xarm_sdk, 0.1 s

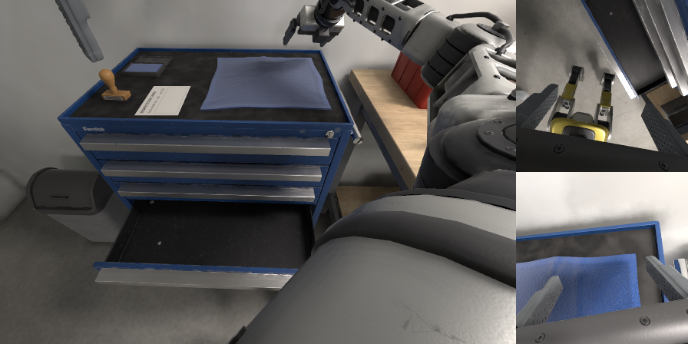R 543 -663 1036, 66 -32 -68, -52 -85 -10, 110. L 341 -27 1197, 0 0 -100, 0 -100 0, 110. Camera 98 -54 1259, 49 -46 -74, -68 -73 0
right.set_servo_cartesian([543.0, -663.5, 1035.7, -171.5, -46.7, -37.8])
right.set_gripper_position(850)
left.set_servo_cartesian([340.5, -27.2, 1197.0, 180.0, 0.0, 0.0])
left.set_gripper_position(850)

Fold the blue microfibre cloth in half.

right.set_servo_cartesian([545.9, -683.9, 1025.3, -171.5, -46.7, -37.8])
right.set_gripper_position(556)
